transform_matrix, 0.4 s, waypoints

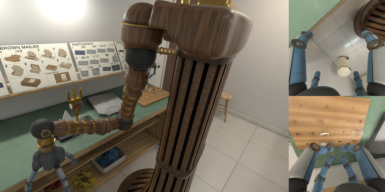R 574 -641 209, 10 17 -98, 81 56 18, 37, tips 0 -28 179, 28 0 179, 0 29 179, -29 0 179. L 305 548 68, 0 0 -100, 0 -100 0, 195, tips 0 110 179, 110 0 179, 0 -110 179, -110 0 179. Base. Camera -283 774 791, 47 -76 -45, -82 -56 10
right matrix: -0.584 0.806 0.098 0.574 0.807 0.564 0.174 -0.641 0.085 0.181 -0.980 0.209; gripper: 0.037; thumb: 0.000 -0.028 0.179; index: 0.028 0.000 0.179; middle: 0.000 0.029 0.179; ring: -0.029 0.000 0.179
left matrix: 1.000 0.000 -0.002 0.305 0.000 -1.000 0.002 0.548 -0.002 -0.002 -1.000 0.068; gripper: 0.195; thumb: 0.000 0.110 0.179; index: 0.110 0.000 0.179; middle: 0.000 -0.110 0.179; ring: -0.110 0.000 0.179
base: 0.000 0.000 0.000

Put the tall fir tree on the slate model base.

right matrix: -0.587 0.802 0.109 0.591 0.808 0.573 0.139 -0.702 0.049 0.169 -0.984 0.157; index: 0.029 0.000 0.179
